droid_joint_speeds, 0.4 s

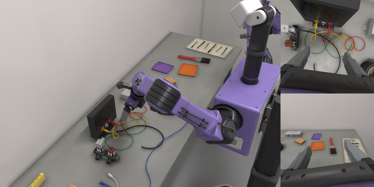R joints 154 27 -93 110 139 -134 82, 261 -624 280, 95 15 -28, 19 -97 13, 94. L joints 150 34 30 119 91 55 51, 509 194 165, 37 2 -93, 6 -100 0, 94. Torso joints 716. Base. Camera -144 1019 1086, 46 -64 -61, -83 -55 -4

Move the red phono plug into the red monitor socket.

done
